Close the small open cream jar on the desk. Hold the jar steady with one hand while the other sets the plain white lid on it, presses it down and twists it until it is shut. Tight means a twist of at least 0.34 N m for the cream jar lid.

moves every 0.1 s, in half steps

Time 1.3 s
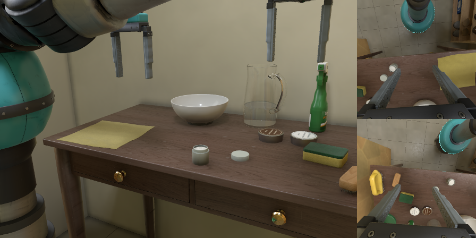C516 R555519401499600500414500550080e530474340 L472529443501600500413500550080e410477469

hold
R498504506500496500500 L504506498497496497500
R494512516500490500500 L509518495491488495500
R490522528500480500500 L516530493485476490500
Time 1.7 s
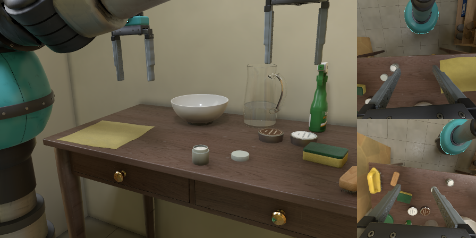C516 R554521403499600500411499546080e531474341 L473531442503600496410505544080e410479469

R488530537500472500500 L523540491477468487500
R484536544500466500500 L526546488473464483500
R482538547500464500500 L529548487471460481500
R482540547500460500500 L530548489471458481500
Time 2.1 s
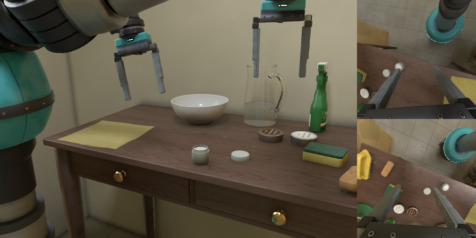C516 R550529413499600499402499521080e532473347 L479542440520596479404523514080e405490472

R482540547501460498500 L530546489471458481500
R483542548501458498500 L529544490471460481500
R485542547500456500500 L528542492471460481500
R483542546500456500500 L526542493473458480500
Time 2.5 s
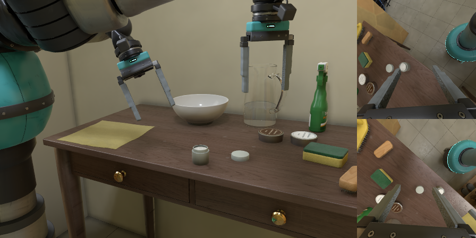C516 R547538423500600499401500488080e532473357 L486551438541585468409535477080e397503473

R483544546500454500500 L526540493473458480500
R484544544501450498500 L526538493470458480500e462550492
R486546543503448500500 L527536496470460480500e463552488
R485546540502446501500 L523534498471460481500
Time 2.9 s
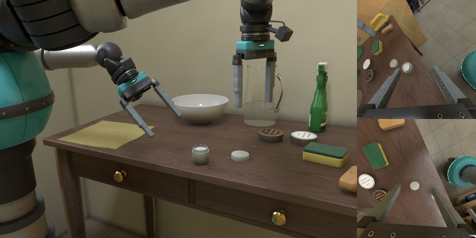C516 R543549432500600500413500451080e532476366 L491560436563570467428538442080e389515471

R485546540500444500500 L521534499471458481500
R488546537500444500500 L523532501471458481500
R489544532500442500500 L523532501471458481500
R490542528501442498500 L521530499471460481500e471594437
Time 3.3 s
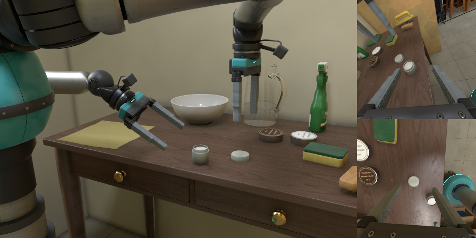C516 R540559440500600499442499418080e531481375 L496567436581553476455530416080e382529465

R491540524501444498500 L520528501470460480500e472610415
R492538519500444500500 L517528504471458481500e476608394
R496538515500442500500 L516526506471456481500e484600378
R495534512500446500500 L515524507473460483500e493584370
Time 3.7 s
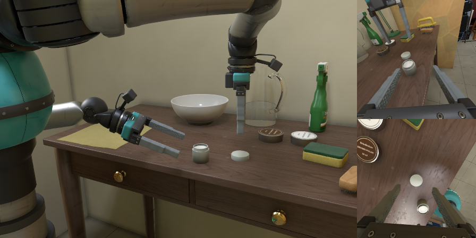C516 R539567444500600500482500402080e530485380 L500573437593537493487513402080e378552443

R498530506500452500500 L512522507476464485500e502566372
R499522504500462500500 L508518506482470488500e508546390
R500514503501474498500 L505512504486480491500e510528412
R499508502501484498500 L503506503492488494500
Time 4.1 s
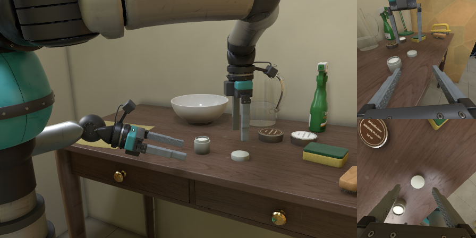C516 R538571445500600500508500400080e530488382 L501576439595529507507500400080e379563420

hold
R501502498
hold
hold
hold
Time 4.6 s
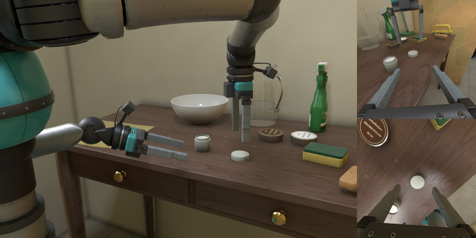C516 R538572445501600500509500400080e530488382 L501576439595529508508500400080e379563417

R500508500500500500486 L502504517499500502486e505500507
R498516499 L505508538e510498516
R498526499 L511510556e518494528
R498532499 L518514567e524488546
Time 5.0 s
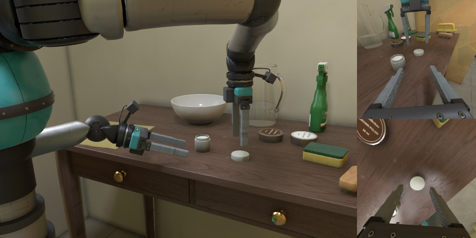C516 R538576445501600500509500400066e530490382 L503578448595529508508500400066e382563421

R500536497 L530516571
R498536499 L540516567
R498532499 L545512550
R500524500 L544508531
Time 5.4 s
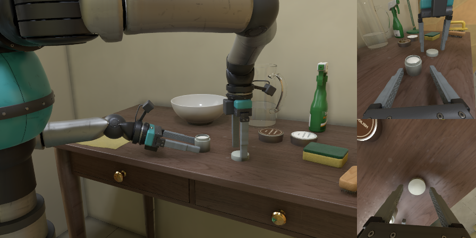C516 R538584444500600500509500400066e530494384 L512581461595529508508499400066e390558433

R500516500 L534504515
R500510500 L522504505502500501500
R500506500 L512502502
hold
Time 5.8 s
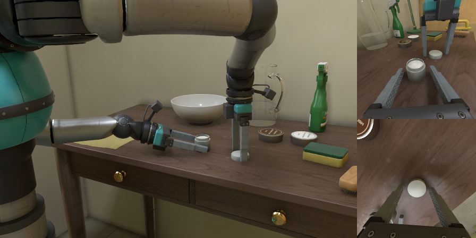C516 R538586444501600500509500400066e529495384 L517582462595530508508500400066e396556435

hold
hold
R500500500500500500460 L500502500500500500460
R500500500500500500460 L502502501500500500460
R500500500500500500460 L502500501500500500460
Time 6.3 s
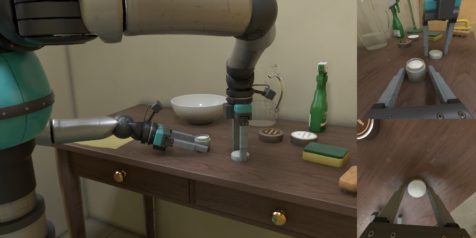C516 R538586444501600500509500400052e529495384 L517582462595530508508500400054e397556435

R500500500500500500460 L502500501500500500460
R501500498500500500490 L500500500500500500460
R500498500500500500490 L500500500500500500490
R500484500500500500490 L500500500500500500490
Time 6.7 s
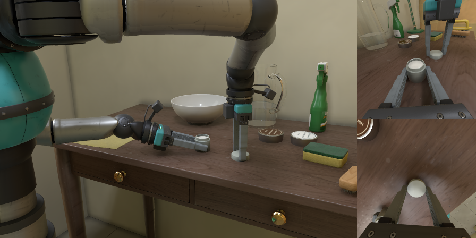C516 R538586444500600500509500400045e529495384 L517582462595530508508500400044e397556435

R499468502500498500500e503478497 L500500500500500500490
R496454502499490502500e501470493
R492444504499480502500e502472494
R487442510500472500500e501472496
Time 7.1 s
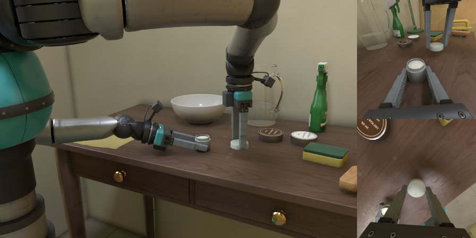C516 R537576445500600500517500401045e530490383 L517582462595530508508500400044e397556435

R482448516500468500500
R475460518500466500500
R469472521498466499500
R464480528500466500500
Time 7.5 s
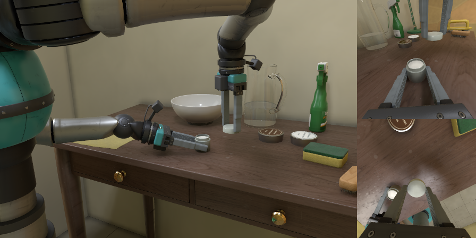C516 R532567449500600500542500409045e529486384 L517582462595530508508500400044e397555435

R462488531499466502500
R458498532499466502500
R455504536500466500500
R455508536501468498500e479498537
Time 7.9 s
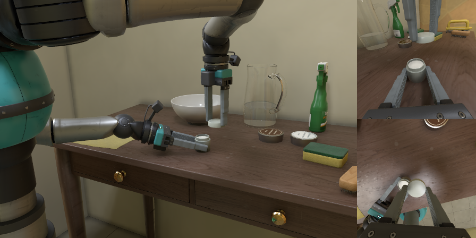C516 R523566456500600500564500423045e526486391 L517582462595530508508500400044e397556435

R458510532500472500500
R466508526500480500500
R475508518502486501500
R487506510502492501500
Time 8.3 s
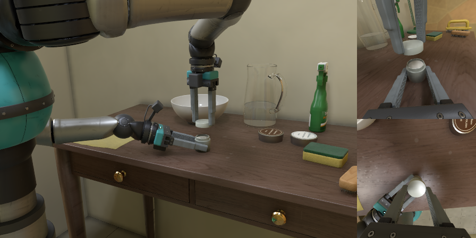C516 R515568462500600500576500435045e522487398 L517582462595530508508500400044e397556435

hold
hold
hold
R499512494
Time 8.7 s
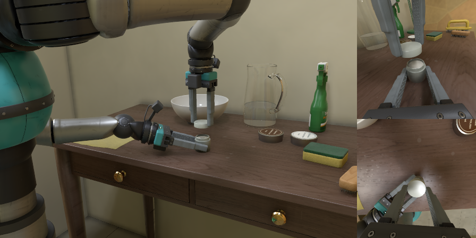C516 R514568462500600501577501436045e522487398 L517582462595530508508500400044e397556435

R500526490
R502532491
R502528494500498500500
R501520496498484499500
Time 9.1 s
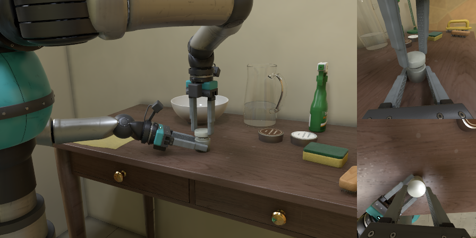C516 R515574460500600500578500438045e522490397 L517582462595530508508500400044e397556435

R501514498498466499500
R499512502500448500500
R500512500500444500500e500506503
R500514497500484500500e499500502
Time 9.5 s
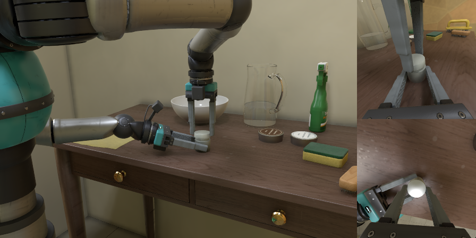C516 R514576460500600500594500467046e522491398 L517582462595530508508500400044e397556435

R501512498500536500500
R500510497500574500500
R498510499502596501500
R500508500502604501500e496496505
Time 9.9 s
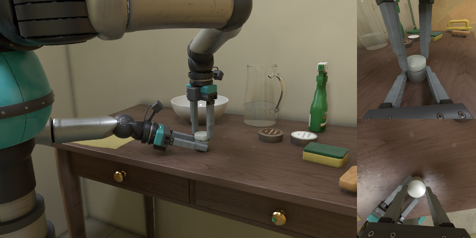C516 R514576460500600501561500421045e522491398 L517582462595530508508501400044e397555436

R500506500500606500500
R500506500500606500500
R501506498502606501500e499496502
R501506498502606501500
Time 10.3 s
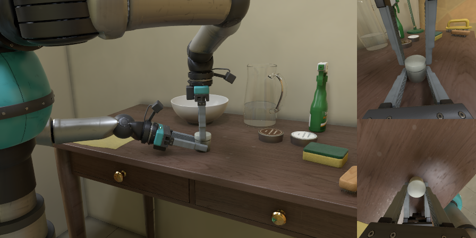C516 R514576460500600499486499401045e521490399 L517582462595530508508501400044e397556435

R501506498503606500500
R501506498503606500500e500496500
R501506498503606500500
R501506498503606500500
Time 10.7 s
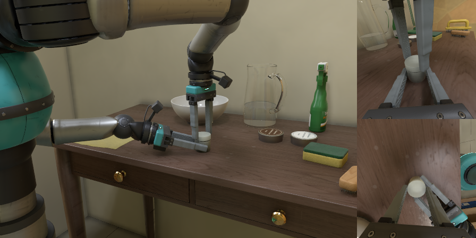C516 R514577460500600500426500433045e521489399 L517582462595529508508501400043e397556435

R501506498503606500500e499492502
R501506498502606501500
R501506498500606500500
R500506497500606500500e495490506
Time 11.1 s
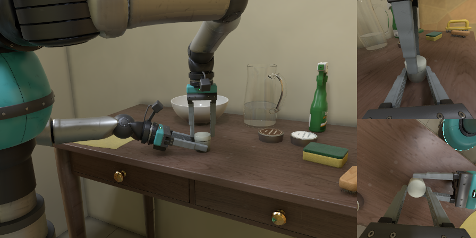C516 R515577460500600500401500515045e521488399 L517582462595530507508500400043e397556435

R498506499500606500500
R498506499500606500500e501508498
R498506499500606500500
R498506499502606501500
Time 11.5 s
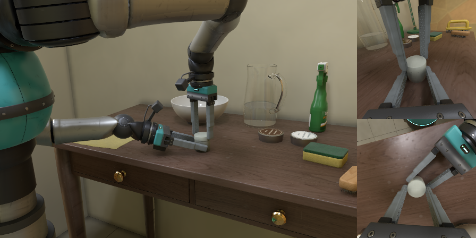C516 R515577460500600500442500581045e521488400 L517582462595530508508500400043e397556435

R498506499502606501500
R498506499502606501500
R497506500502604501500
R497506500500594500500
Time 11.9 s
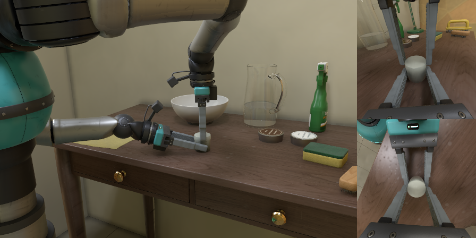C516 R515577460500600500515500599045e521487400 L517582462595530508508500400043e397556435

R497506500500580500500
R497506500502562501500
R497504500503544500500
R499504502502526501500
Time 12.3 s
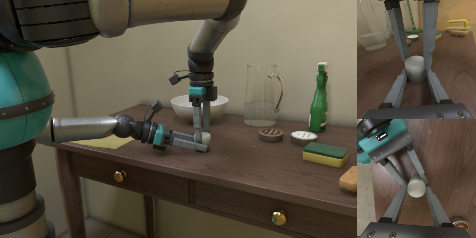C516 R515577460500600500551500586045e521487400 L516582462595530506506500400043e396555436

R497504503500514500500
L502500501
hold
R499504502502506501534 L502500501501496498537
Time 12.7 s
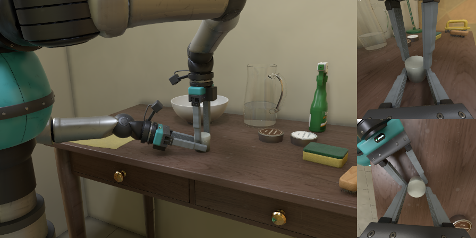C516 R515577460500600499552500585046e520487400 L516582462595530506506500400043e396555437

R499502502
R500498500
hold
R500496500 L497502500
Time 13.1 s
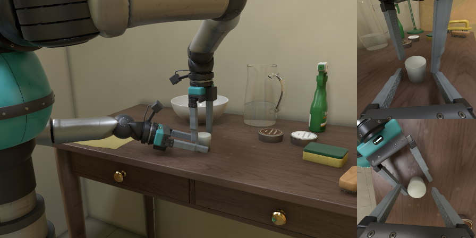C516 R514577460500600500554500584079e521487400 L517582462595529508508500400076e397556436

R500488500 L487500500
R500474500 L473494498
R500452500 L454484496
R500434500 L439474496e437508495
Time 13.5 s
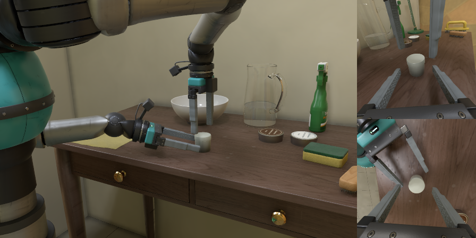C516 R515569460500600500555500584079e521484398 L509579462595529508508500400080e391558434

R498424499 L434460495
R498424499e499454486 L439452496
R500436497 L451456496e457504486
R500452500 L468464497e477506481
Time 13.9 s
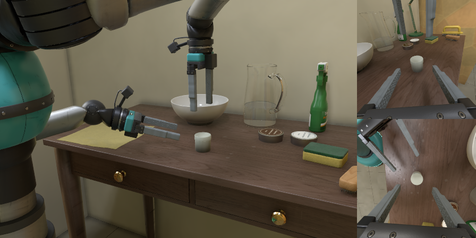C516 R514554460500600500554500584079e521475396 L496570461595529508508501400080e378558432

R500476500 L486480499e493504486
hold
R500500500 L500500500
hold
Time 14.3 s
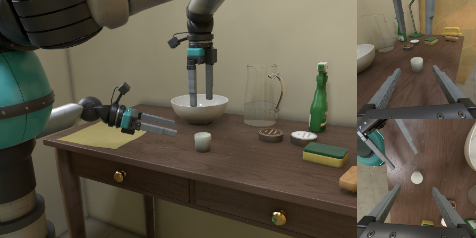C516 R514552460500600500555500584079e521473395 L495568461595529508508501400080e377559430

hold
hold
hold
hold
